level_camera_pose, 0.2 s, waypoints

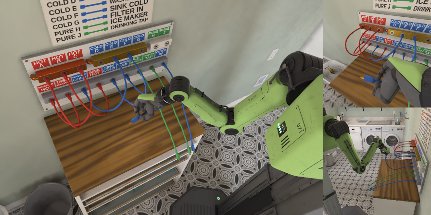R 18 794 526, -24 88 -41, -61 19 77, 0, tips 17 37 106, 19 53 108, 6 45 63, -10 43 56. Base. Camera 1904, 10 80 59, 99 -13 0
R505699382476588459439519577000t500500500i500500500m500500500r500500500 B500500500

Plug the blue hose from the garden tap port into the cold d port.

R498691384462581455457528586000t504524483i506477481m500499501
